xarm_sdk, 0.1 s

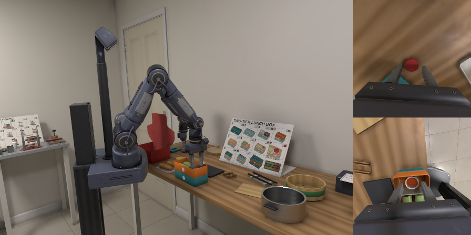R 416 -239 104, 0 0 -100, -93 -36 0, 48. L 491 306 40, 0 0 -100, -34 -94 1, 54. Base. Camera 51 -1419 559, 22 96 -16, 97 -23 -5
right.set_servo_cartesian([415.8, -239.3, 103.7, -179.9, 0.0, -68.8])
right.set_gripper_position(374)
left.set_servo_cartesian([490.6, 305.9, 39.7, 179.7, 0.2, -19.7])
left.set_gripper_position(415)
base.move(0.0, 0.0, 0.0)

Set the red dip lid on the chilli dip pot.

right.set_servo_cartesian([408.7, -248.0, 138.1, -179.9, 0.0, -68.9])
left.set_servo_cartesian([490.9, 306.8, 21.9, 180.1, 0.0, -19.6])
left.set_gripper_position(391)
base.move(0.1, 0.1, 0.0)
